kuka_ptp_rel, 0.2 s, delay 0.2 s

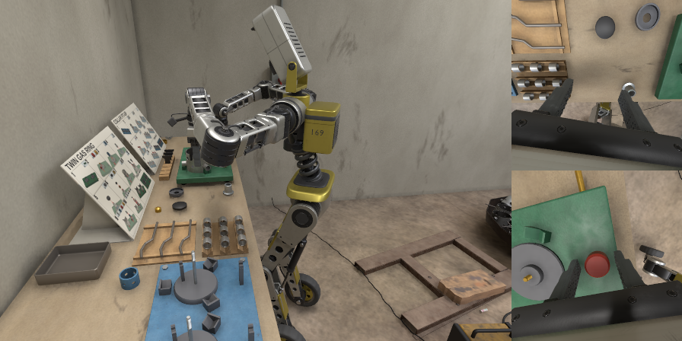R joints 95 37 -108 99 -98 81 -56, 471 -187 66, 10 -18 -98, -87 -50 0, 53. L joints 92 84 -72 133 -76 104 -113, 289 311 205, 0 0 -100, 28 -96 0, 71. Torso joints 428. Base. Camera -228 1124 571, 33 -86 -40, -93 -36 1

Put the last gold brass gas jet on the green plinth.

R: PTP_REL {A1 3.05, A2 1.07, A3 -0.31, A4 1.67, A5 2.45, A6 1.11, A7 -0.53}
L: PTP_REL {A1 -1.26, A2 -0.14, A3 -0.98, A4 -1.15, A5 -3.34, A6 -1.73, A7 0.05}
L: GRIP(35.8)
